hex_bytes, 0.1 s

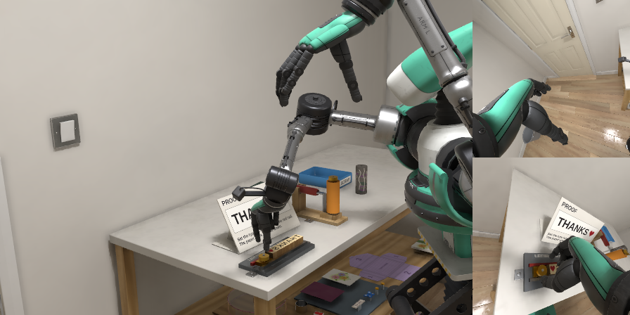R 43 579 1348, -1 100 1, -31 -1 95, 26, tips 14 18 125, 16 75 125, 7 44 74, -10 40 65, -22 40 58. L 131 142 914, -1 100 0, 100 1 -4, 96, tips 15 12 123, 21 -106 124, 4 -106 125, -13 -107 122, -28 -104 102. Base. Camera 652, -1 25 97, 100 4 0

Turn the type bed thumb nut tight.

7DC8356C381C80269FB92800800800800800800800800800800800800800800800800800800800800800000800800800800800800800800800800800800800800800800800800
